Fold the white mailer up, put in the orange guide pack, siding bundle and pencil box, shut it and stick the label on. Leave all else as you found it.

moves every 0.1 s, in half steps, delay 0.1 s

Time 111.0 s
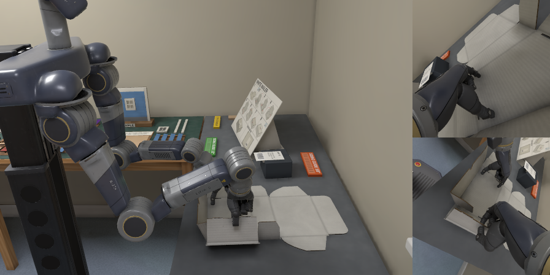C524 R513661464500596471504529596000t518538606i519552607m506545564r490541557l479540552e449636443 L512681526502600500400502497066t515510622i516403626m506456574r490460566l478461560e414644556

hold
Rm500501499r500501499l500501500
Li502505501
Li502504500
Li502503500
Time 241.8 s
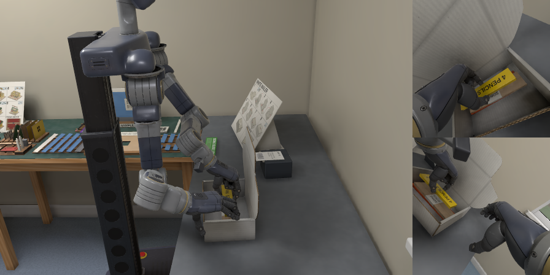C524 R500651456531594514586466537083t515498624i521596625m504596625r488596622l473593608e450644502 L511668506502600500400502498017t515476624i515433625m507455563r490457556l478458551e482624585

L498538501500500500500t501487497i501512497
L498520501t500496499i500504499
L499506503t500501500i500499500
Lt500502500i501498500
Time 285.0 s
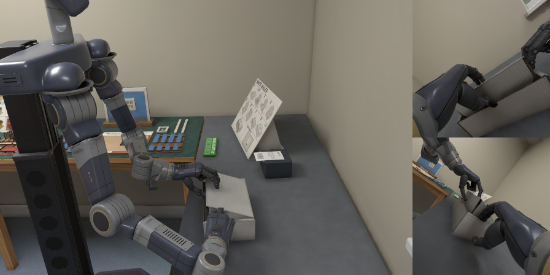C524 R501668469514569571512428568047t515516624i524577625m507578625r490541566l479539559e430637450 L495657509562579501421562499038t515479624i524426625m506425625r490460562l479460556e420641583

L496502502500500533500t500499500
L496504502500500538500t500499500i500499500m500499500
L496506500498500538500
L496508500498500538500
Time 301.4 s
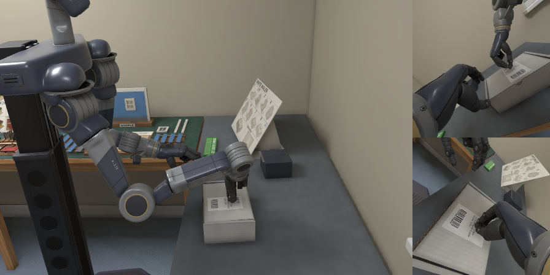C524 R513662500501600500498500600000t515542624i523550625m506549625r490543556l478542551e446631455 L480648533550587498413550504051t515486625i523420625m507420625r490460566l479460559e381641592

R500490500 L526498610504514531500t500511500i500489500m500489500
R479486499 L532504604506516531500i500492500
R451488499 L535506601506518531500
R453502500 L530504587504518527500
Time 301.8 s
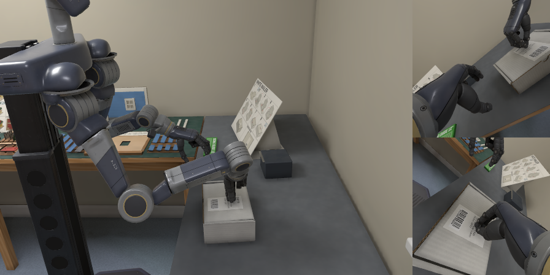C524 R510660500500600500498500600000t515542624i523550625m506549625r490543556l478542551e443633454 L486648558527596497405527515072t515497625i524410625m507409625r490460566l479460559e383643584

R476518500 L523502567503514521500
R491518500 L513502542502508513500
R497506499 L506502517501504506500
R484492499 L500502504
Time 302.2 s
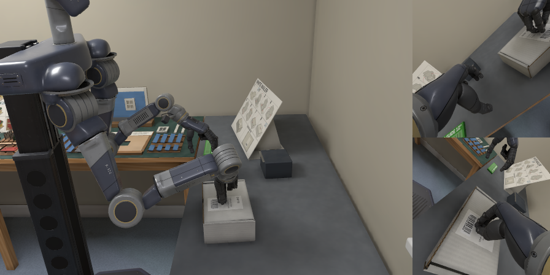C524 R505662500501600500498500600000t515542624i523550625m506549625r490543556l478542551e440635455 L490649571514599496404514523073t515497625i524409625m507409625r490460566l479460559e394644578

R466482498
R462490500
R470510501
R482518500
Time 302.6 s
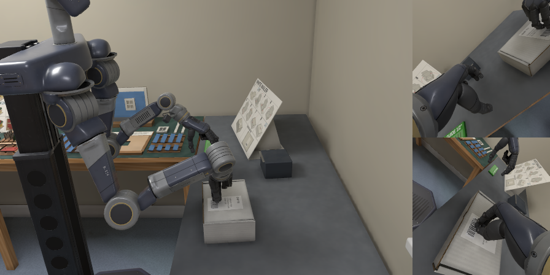C524 R499661500501600500498500600000t515542624i523550625m506549625r490543556l478542551e434638456 L490649571513599496404514524073t515497625i524409625m507409625r490460566l479460559e394644578

R494514501
R498508501
hold
hold
R497482499
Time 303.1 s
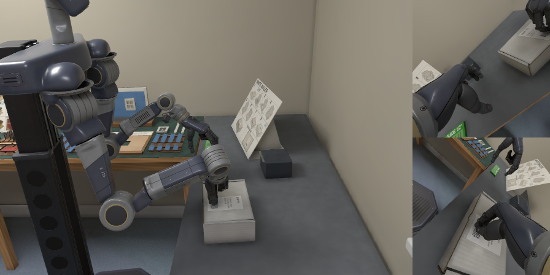C524 R498662500501600500498500600000t515542624i523550625m506549625r490543556l478542551e433638456 L490649571513599496404514524073t515497625i524409625m507409625r490460566l479460559e394644578

R497454495
R498434463504510500500t500496500i501507501m501508501r500499502l501499501
R495430429511518499500t500476502i502524503m501524503r500499504l501498505
R493438406514524498500t500465501i501534501m501534501r500497507
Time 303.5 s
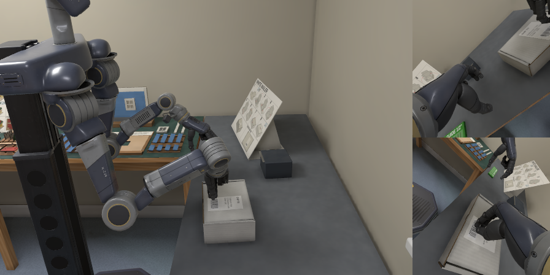C524 R498652494500600502503498600000t515540624i524554626m506554625r490542557l478541552e434637454 L490649571513599496404514524073t515497625i524409625m507409625r490460566l479460559e394644578

R494450394514528498500t500468500i500527499m500531499r500498507
R496458393513528498500i499518497l500500502e482494462
R495462401513526498500t500492499m499508499l500500502e481486445
R494470423509520500500r500500502e480484450
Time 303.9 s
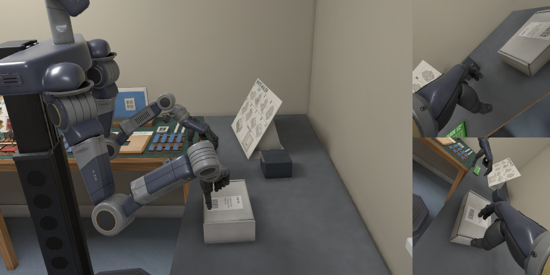C524 R497641472504599513523487596069t515505625i524588626m507589625r490540565l478540557e430636446 L490649571513599496404514524073t515497625i524409625m507409625r490460566l479460559e394645578

R496478449506514499500l500500502e485486465
R497488475e493492481
hold
Rl501499501
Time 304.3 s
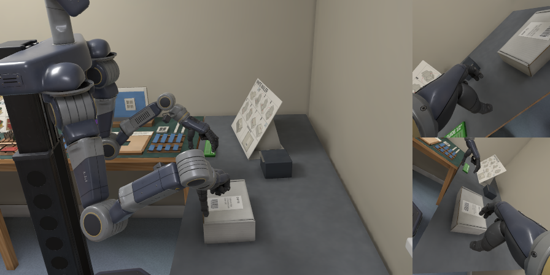C524 R497637462506598517532482593073t515503624i524590625m506591625r490540566l478540559e428634441 L490649571513599496404514524073t515497625i524409625m507409625r490460566l479460559e394644578

hold
hold
hold
hold
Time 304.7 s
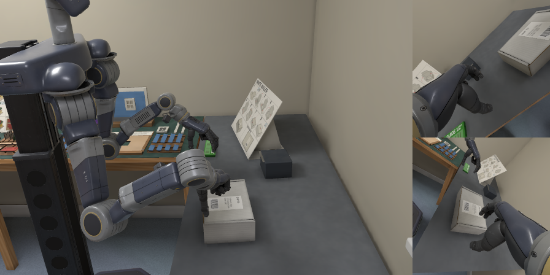C524 R497637462506599516532483593073t515503624i524590625m506591625r490540566l479539560e428634441 L490649571513599496404514524073t515497625i524409625m507409625r490460566l479460559e394644578

hold
hold
hold
hold
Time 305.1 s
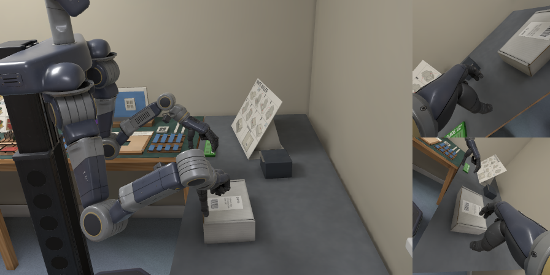C524 R497637462506599516531483593073t515503624i524590625m506591625r490540566l479539560e428634441 L490649571513599496404514524073t515497625i524409625m507409625r490460566l479460559e394644578

hold
hold
hold
hold
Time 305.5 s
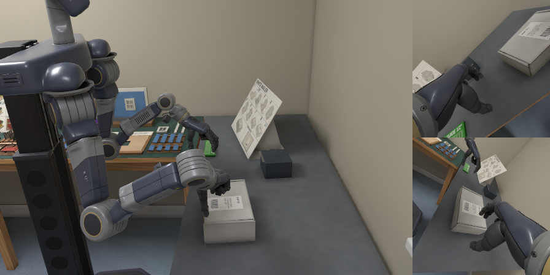C524 R497637462506599516531483593073t515503624i524590625m506591625r490540566l479539560e428634441 L490649571513599496404514524073t515497625i524409625m507409625r490460566l479460559e394644578

done
